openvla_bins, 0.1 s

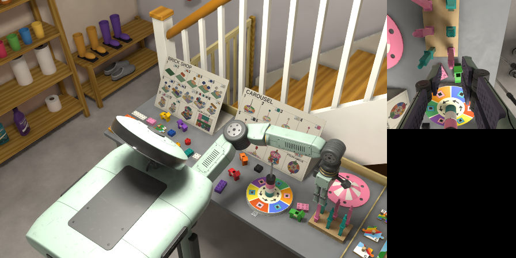R 492 259 1552, 6 74 67, -65 54 -54, 30. Base. Camera 1448, -6 -74 -67

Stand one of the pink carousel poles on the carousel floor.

128 131 131 128 128 128 63 128 128 128
